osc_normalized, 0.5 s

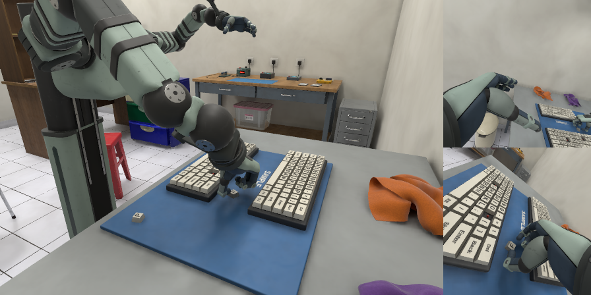R 535 -302 19, -15 10 -98, 56 83 0, 15, tips 14 20 91, 14 58 91, 6 37 62, -8 34 55. L 446 222 343, 22 -88 -42, -98 -20 -10, 81, tips 13 10 103, 18 -89 104, 3 -89 105, -11 -90 102. Base. Camera 620 -776 311, -21 90 -37, 97 23 0

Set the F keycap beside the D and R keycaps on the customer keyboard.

[0.001, 0.013, -0.035, 0.000, 0.000, 0.000, 0.71, 0.001, 0.025, 0.005, 0.003, -0.022, 0.000, 0.000, 0.000, 0.000, 0.000, 0.000, 0.000, 0.000, 0.000, 0.000, 0.000, 0.000, 0.000, -1.00, 0.000, 0.000, 0.000, 0.000, 0.000, 0.000, 0.000, 0.000, 0.000, 0.000, 0.000, 0.000, 0.000, 0.000, 0.000]
